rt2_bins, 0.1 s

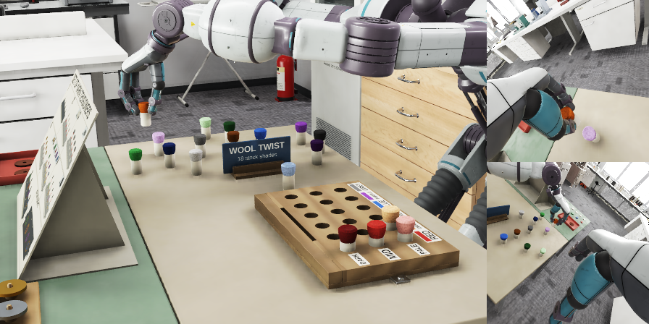R 470 -364 1157, 0 0 -100, 100 0 0, 119, tips 21 -14 152, 30 130 154, 6 130 155. L 878 -246 975, 1 -1 -100, -48 88 -1, 16, tips 21 -39 153, 34 -77 155, 9 -76 155. Base. Camera 1621 1327 1366, -52 -80 -30, -83 55 -4

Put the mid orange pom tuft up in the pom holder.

0 128 128 128 128 128 128 0 128 128 128 128 128 128 128 128 128 127 147 128 128 128 128 251 128 128 128 128 128 128 128 128 128 128 128 128
